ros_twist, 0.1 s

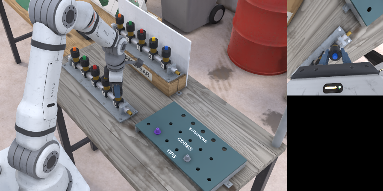R 461 210 100, 0 0 -100, -57 -82 0, 37. Base. Camera -29 -668 1048, 41 59 -70, 82 -58 -1

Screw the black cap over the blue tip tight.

twist: {linear: {x: 0.000, y: 0.000, z: 0.000}, angular: {x: 0.00, y: 0.00, z: -2.06}}
gripper: {position: 0.000}
cmd_vel: {linear: {x: 0.000, y: 0.000}, angular: {z: 0.00}}
